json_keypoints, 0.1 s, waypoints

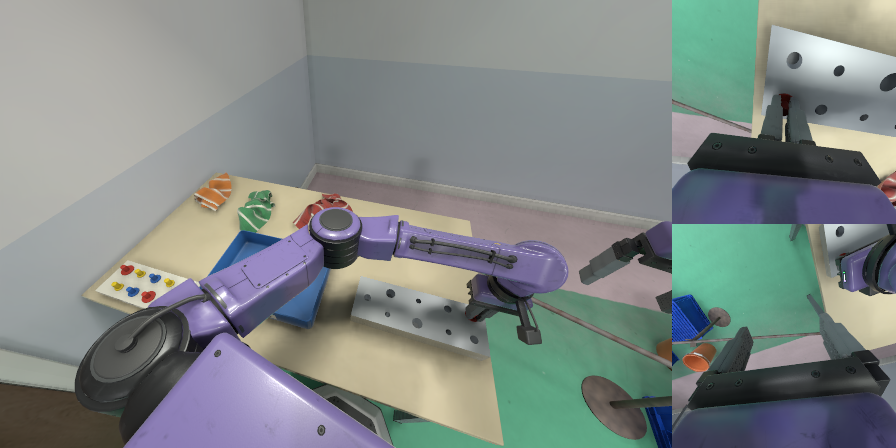R 496 -311 1041, 0 0 -100, 0 100 0, 94. L 447 -160 857, -1 0 -100, -22 98 0, 11. Base. Head 28 48. Camera 118 38 1389, 59 31 -74, 47 -88 0
{"right": {"points": [495.9, -311.1, 1161.4, 496.2, -368.2, 1041.4, 496.2, -254.2, 1041.3]}, "left": {"points": [447.7, -160.1, 977.0, 443.3, -144.6, 857.0, 450.1, -175.2, 856.9]}, "base": [0.0, 0.0, 0.000], "head": [0.489, 0.839]}

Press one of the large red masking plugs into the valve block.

{"right": {"points": [497.7, -311.8, 1160.4, 497.7, -368.8, 1040.4, 497.7, -254.8, 1040.4]}, "left": {"points": [445.7, -158.3, 973.8, 443.6, -148.3, 853.8, 447.9, -168.2, 853.8]}, "base": [0.1, 0.0, 0.000]}
